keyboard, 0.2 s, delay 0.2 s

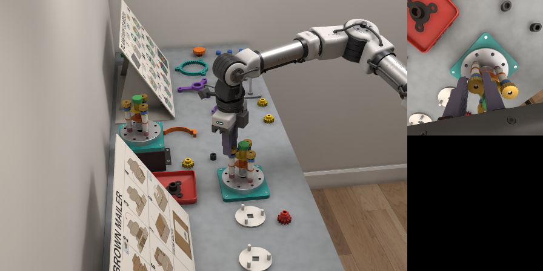R 47 815 1177, 0 100 0, 47 0 88, 23. Base. Camera 1740, -1 55 83, 100 3 0

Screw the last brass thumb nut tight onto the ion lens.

> a1 s1 q16 z15
